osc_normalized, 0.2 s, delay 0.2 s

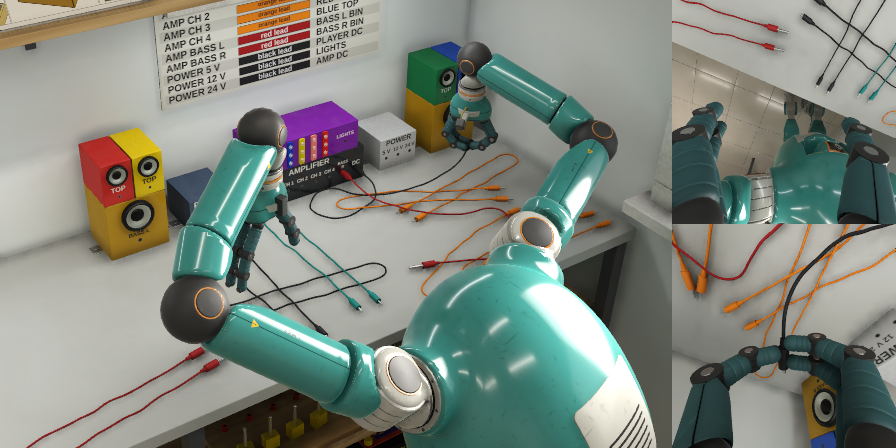R 408 -583 111, 5 -16 -99, 97 26 1, 3, tips 0 -12 130, 12 8 130, -12 10 131. L 372 167 258, 0 0 -100, 0 -100 0, 126, tips 0 75 145, 12 -74 147, -12 -74 147. Base. Camera -491 1193 1231, 48 -68 -56, -81 -59 2

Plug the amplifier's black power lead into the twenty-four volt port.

[0.108, 0.006, -0.044, 0.006, -0.011, 0.389, 1.00, 0.000, 0.000, 0.000, 0.000, 0.000, 0.000, 0.000, 0.000, 0.000, 0.000, 0.000, 0.000, 0.000, 0.000, 0.000, -1.00, 0.000, 0.000, 0.000, 0.000, 0.000, 0.000, 0.000, 0.000, 0.000, 0.000, 0.000, 0.000]
